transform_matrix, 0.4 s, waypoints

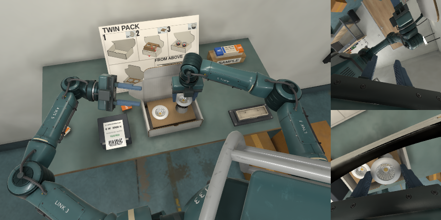R 523 -49 135, 1 -1 -100, -15 -99 1, 68. L 473 142 291, -34 -94 0, 65 -24 73, 40. Base. Camera 67 185 930, 46 -16 -87, -24 -97 5
right matrix: 0.989 -0.148 0.009 0.523 -0.148 -0.989 -0.008 -0.049 0.010 0.006 -1.000 0.135; gripper: 0.068
left matrix: 0.682 0.645 -0.344 0.473 -0.247 -0.239 -0.939 0.142 -0.688 0.725 -0.004 0.291; gripper: 0.040
base: 0.000 0.000 0.000

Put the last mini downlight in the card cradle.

right matrix: 0.989 -0.148 0.010 0.523 -0.148 -0.989 -0.007 -0.049 0.011 0.006 -1.000 0.135; gripper: 0.059
left matrix: 0.159 0.985 -0.073 0.558 -0.033 -0.068 -0.997 0.155 -0.987 0.161 0.022 0.266
